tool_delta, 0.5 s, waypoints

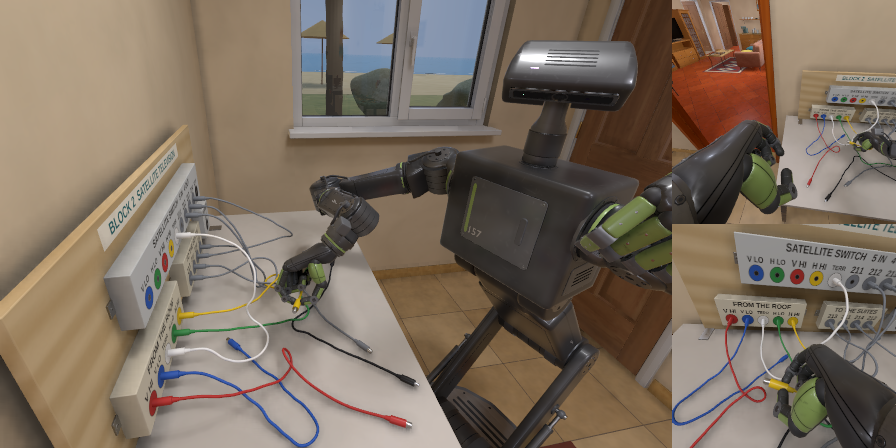R -65 462 539, -8 87 -49, -98 0 18, 1, tips 17 35 107, 19 56 108, 6 45 63, -10 43 56, -22 42 50. L 259 164 296, -33 82 47, 82 0 57, 10, tips 17 -29 107, 18 -65 108, 6 -44 74, -10 -40 66, -21 -39 60. Base. Camera 574, 1 45 89, 100 -3 0

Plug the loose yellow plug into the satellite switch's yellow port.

R505546396473500546499t503519489i504482488m500499501r500500500l500500500 L500500500500500500499t500500500i500500500m500500500r500500499l500500500 B500500500
